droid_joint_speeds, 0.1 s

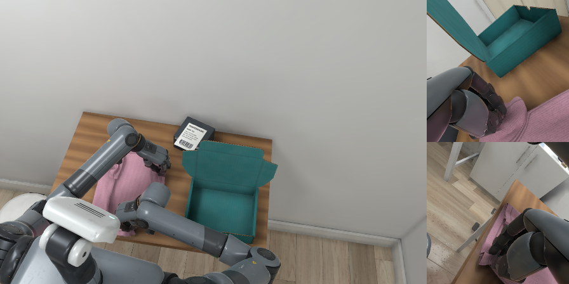R joints 39 37 -67 122 57 -64 -15, 364 63 28, 2 -8 -100, -12 99 -9, 0, tips 16 43 121, 24 57 124, 6 57 124, -13 53 121. L joints 32 16 -21 87 60 -82 -49, 584 43 44, 1 -7 -100, -13 99 -7, 0, tips 16 -49 119, 24 -55 124, 6 -55 124, -13 -51 121. Torso joints 637. Base. Camera -161 -246 1323, 59 8 -81, 24 -97 8

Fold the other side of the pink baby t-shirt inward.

[0.00, 0.00, 0.01, 0.02, 0.00, -0.01, 0.01, 1.00, 0.000, 0.000, 0.000, 0.000, 0.000, 0.000, 0.000, 0.000, 0.000, 0.002, -0.009, 0.000, 0.00, 0.01, 0.02, 0.02, 0.02, -0.02, 0.01, 1.00, 0.000, 0.000, 0.000, 0.000, 0.000, 0.000, 0.000, 0.000, 0.000, 0.000, 0.000, 0.000, 0.000, 0.000, 0.000, 0.00]
